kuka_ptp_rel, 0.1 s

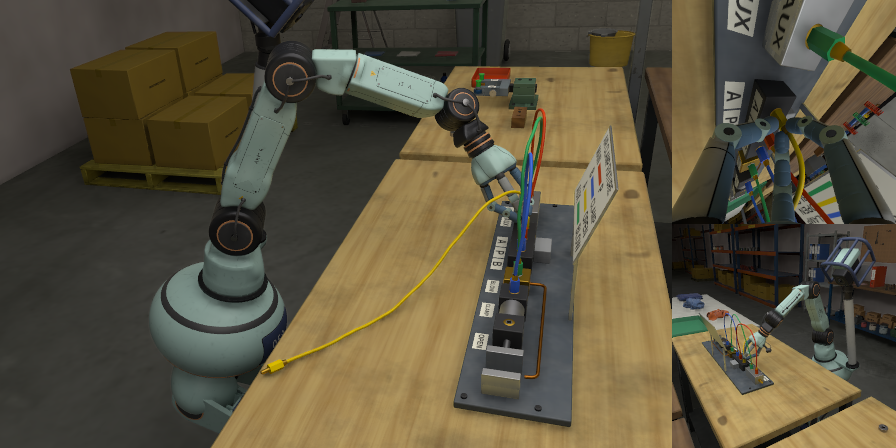R joints -18 7 95 -43 42 56, 595 75 84, 57 -23 -79, 78 -15 61, 9, tips 0 -16 146, 10 5 146, -10 3 146. Torso joints 59. Base. Camera 639 -1170 706, -30 84 -46, 95 30 -8

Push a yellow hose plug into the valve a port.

GRIP(0.0)
SET_thumb({thumb_x 0.0, thumb_y -1.0, thumb_z 0.0})
SET_index({index_x 8.0, index_y 1.1, index_z 2.0})
SET_middle({middle_x -7.5, middle_y 2.1, middle_z 2.1})
